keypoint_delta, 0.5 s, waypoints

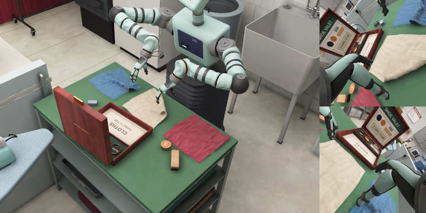R -64 1153 1516, 0 100 0, -70 0 -71, 81, tips 13 -10 103, 18 89 104, 3 90 105. L 78 1186 1382, 9 100 1, 91 -9 42, 81, tips 13 10 103, 18 -89 104, 3 -90 105. Base. Camera 2100, 3 67 74, 100 -4 0

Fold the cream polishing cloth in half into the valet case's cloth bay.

R499503508501501500500501501t500500500i500500500 L487539514530486454515506535 B500500500
